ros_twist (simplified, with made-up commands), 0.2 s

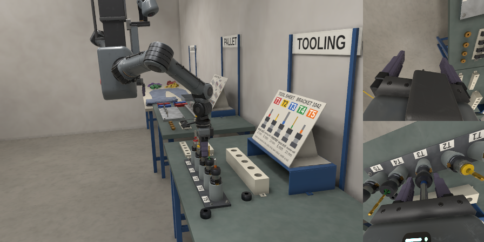R 370 -419 965, 0 0 -100, 12 99 0, 51. L 100 581 1108, 0 0 -100, 91 -41 0, 94. Base. Camera 69 -1671 1446, 15 96 -25, 98 -17 -5

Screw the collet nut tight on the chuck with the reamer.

right_twist: {linear: {x: 0.000, y: 0.000, z: 0.000}, angular: {x: 0.00, y: 0.00, z: 2.07}}
right_gripper: {position: 0.051}
left_twist: {linear: {x: 0.000, y: 0.000, z: 0.000}, angular: {x: 0.00, y: 0.00, z: 0.00}}
left_gripper: {position: 0.094}
cmd_vel: {linear: {x: 0.000, y: 0.000}, angular: {z: 0.00}}
